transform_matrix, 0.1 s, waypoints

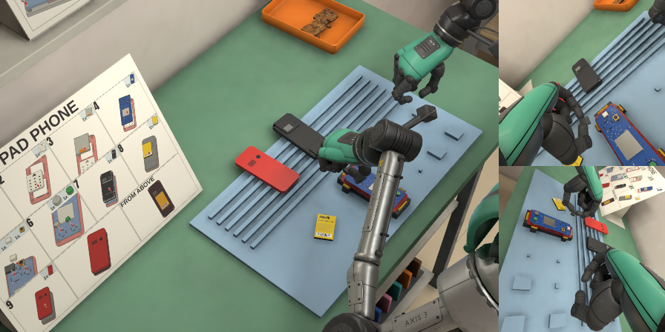R 405 -167 89, 0 1 -100, 43 90 0, 6, tips 17 32 106, 18 62 108, 6 43 74, -10 40 66, -21 39 59. L 412 47 66, 0 -2 -100, -99 17 0, 1, tips 18 -34 106, 19 -57 108, 6 -44 66, -10 -41 59, -21 -41 54. Base. Camera -29 835 1180, 41 -48 -78, -77 -64 -1
right matrix: -0.903 0.429 0.000 0.405 0.429 0.903 0.005 -0.167 0.002 0.005 -1.000 0.089; gripper: 0.006; thumb: 0.017 0.032 0.106; index: 0.018 0.062 0.108; middle: 0.006 0.043 0.074; ring: -0.010 0.040 0.066; little: -0.021 0.039 0.059
left matrix: -0.166 -0.986 -0.001 0.412 -0.986 0.166 -0.018 0.047 0.017 -0.002 -1.000 0.066; gripper: 0.001; thumb: 0.018 -0.034 0.106; index: 0.019 -0.057 0.108; middle: 0.006 -0.044 0.066; ring: -0.010 -0.041 0.059; little: -0.021 -0.041 0.054
base: 0.000 0.000 0.000

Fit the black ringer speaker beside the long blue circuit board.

right matrix: -0.901 0.433 0.002 0.405 0.433 0.901 0.003 -0.167 0.000 0.004 -1.000 0.090; index: 0.017 0.063 0.108; little: -0.022 0.040 0.058
left matrix: 0.016 -1.000 0.003 0.397 -1.000 -0.016 -0.005 0.025 0.005 -0.002 -1.000 0.043; gripper: 0.000; thumb: 0.018 -0.037 0.105; index: 0.020 -0.054 0.106; ring: -0.010 -0.041 0.060
